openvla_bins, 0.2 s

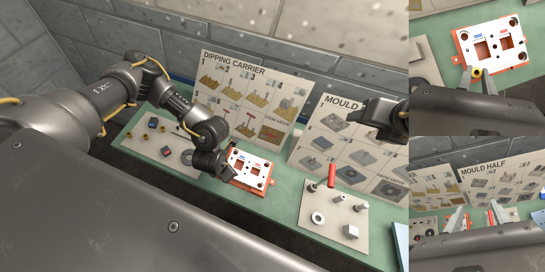R 374 -33 452, 21 -2 98, 93 31 -19, 60. L 85 120 718, 35 27 90, 57 69 -43, 22. Base. Head 25 58. Camera 732, 0 -53 -85

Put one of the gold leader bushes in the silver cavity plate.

128 128 128 128 128 128 138 128 128 128 128 128 128 27 128 128 128 128 128
